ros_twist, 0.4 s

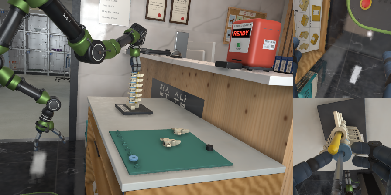R 613 205 978, 11 3 -99, -4 -100 -4, 27, tips 0 -23 129, 12 21 131, -12 22 130. L 165 227 548, 24 2 -97, -97 -7 -24, 126, tips 0 75 145, 12 -74 147, -12 -74 147. Base. Camera 172 -1076 1118, 38 90 -21, 93 -36 9

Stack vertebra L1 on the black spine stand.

right_twist: {linear: {x: -0.001, y: 0.002, z: 0.015}, angular: {x: 0.00, y: 0.00, z: 0.00}}
right_gripper: {position: 0.031}
right_thumb: {thumb_x: 0.000, thumb_y: 0.000, thumb_z: 0.000}
right_index: {index_x: 0.000, index_y: 0.000, index_z: 0.000}
right_middle: {middle_x: 0.000, middle_y: 0.000, middle_z: 0.000}
left_twist: {linear: {x: 0.000, y: 0.000, z: 0.000}, angular: {x: 0.00, y: 0.00, z: 0.00}}
left_gripper: {position: 0.126}
left_thumb: {thumb_x: 0.000, thumb_y: 0.000, thumb_z: 0.000}
left_index: {index_x: 0.000, index_y: 0.000, index_z: 0.000}
left_middle: {middle_x: 0.000, middle_y: 0.000, middle_z: 0.000}
cmd_vel: {linear: {x: 0.000, y: 0.000}, angular: {z: 0.000}}
